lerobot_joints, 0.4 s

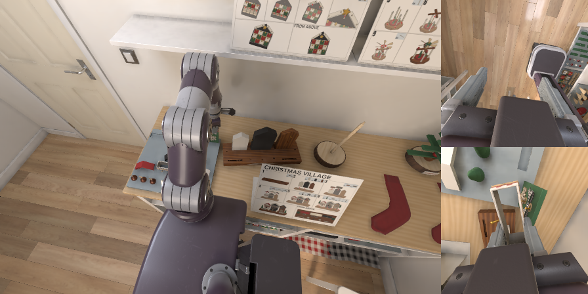R joints 88 39 30 86 5 21 -116, 83 -615 222, 4 -7 -100, 40 -91 8, 33. L joints 48 19 21 107 0 33 -48, 298 452 341, 0 0 -100, 0 -100 0, 94. Torso joints 882. Base. Head -80 59. Camera -50 -69 962, 9 -51 -86, -98 -17 0
{"right_j1.pos": 87.6, "right_j2.pos": 38.8, "right_j3.pos": 29.7, "right_j4.pos": 85.8, "right_j5.pos": 4.8, "right_j6.pos": 21.3, "right_j7.pos": -115.6, "right_grip.pos": 35, "left_j1.pos": 47.9, "left_j2.pos": 19.2, "left_j3.pos": 21.4, "left_j4.pos": 106.6, "left_j5.pos": 0.0, "left_j6.pos": 32.8, "left_j7.pos": -47.9, "left_grip.pos": 100, "t1.pos": 881.8, "forward.pos": 0.0, "left.pos": 0.0, "turn_left.pos": 0.0, "pan.pos": -80.0, "tilt.pos": 58.9}

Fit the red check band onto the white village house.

{"right_j1.pos": 87.1, "right_j2.pos": 38.7, "right_j3.pos": 29.8, "right_j4.pos": 86.0, "right_j5.pos": 4.2, "right_j6.pos": 21.1, "right_j7.pos": -114.5, "right_grip.pos": 33, "left_j1.pos": 47.4, "left_j2.pos": 20.0, "left_j3.pos": 21.3, "left_j4.pos": 105.8, "left_j5.pos": -0.2, "left_j6.pos": 33.2, "left_j7.pos": -47.2, "left_grip.pos": 100, "t1.pos": 881.9, "forward.pos": -47.0, "left.pos": -11.2, "turn_left.pos": -0.1, "pan.pos": -80.0, "tilt.pos": 58.9}
